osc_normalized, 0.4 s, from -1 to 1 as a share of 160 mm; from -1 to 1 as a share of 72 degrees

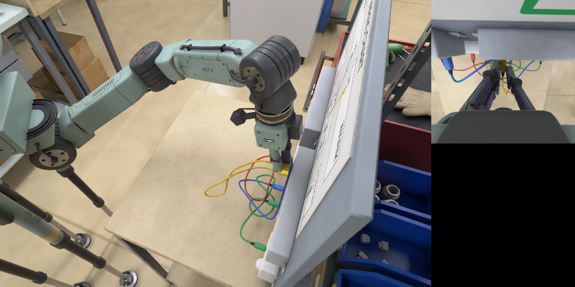R 764 -273 213, 16 -12 -98, -61 -79 -1, 11. Base. Camera 569 -546 716, 12 58 -81, 96 -26 -4

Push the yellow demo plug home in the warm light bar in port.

[-0.034, 0.025, 0.008, 0.012, 0.016, -0.002, 1.00, 0.003, -0.002, -0.001]
